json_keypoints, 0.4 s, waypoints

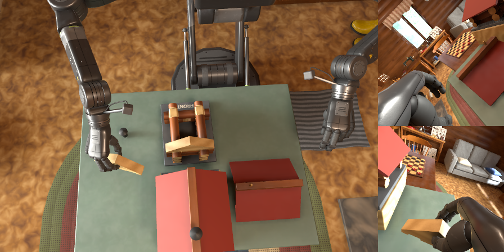R 591 -422 908, 20 25 -95, 93 -35 11, 24, tips 14 27 124, 24 66 126, 6 66 125, -9 41 57, -21 40 52. L 575 219 933, 35 0 -94, -90 26 -33, 42, tips 14 -18 124, 24 -75 125, 6 -75 126, -10 -40 66, -21 -39 60. Base. Camera 854 -219 1850, -36 3 -93, 7 100 0
{"right": {"points": [566.5, -451.4, 1021.7, 570.6, -414.1, 905.7, 611.2, -429.6, 910.4], "thumb": [14.5, 27.4, 124.2], "index": [23.6, 66.1, 125.6], "middle": [5.8, 66.2, 124.7], "ring": [-9.4, 40.9, 57.2], "little": [-21.2, 40.3, 52.3]}, "left": {"points": [533.2, 219.3, 1045.9, 546.5, 227.1, 922.9, 602.9, 210.6, 943.8], "thumb": [14.4, -17.8, 124.0], "index": [23.7, -75.2, 125.2], "middle": [6.4, -75.2, 125.5], "ring": [-9.8, -40.0, 66.3], "little": [-21.4, -39.1, 59.5]}, "base": [0.0, 0.0, 0.000]}

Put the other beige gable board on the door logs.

{"right": {"points": [500.1, -398.0, 1052.4, 506.1, -361.7, 937.2, 533.9, -368.2, 940.2], "thumb": [17.0, 49.6, 117.1], "index": [22.7, 54.8, 121.9], "middle": [6.2, 57.8, 121.6], "ring": [-10.2, 42.6, 56.0], "little": [-21.4, 41.7, 51.0]}, "left": {"points": [533.5, 219.4, 1045.7, 546.9, 227.0, 922.6, 603.2, 210.6, 943.5], "thumb": [14.5, -17.2, 124.0], "index": [23.8, -74.6, 125.1], "middle": [6.4, -75.3, 125.5], "ring": [-9.8, -39.8, 66.1], "little": [-21.3, -39.2, 59.4]}}
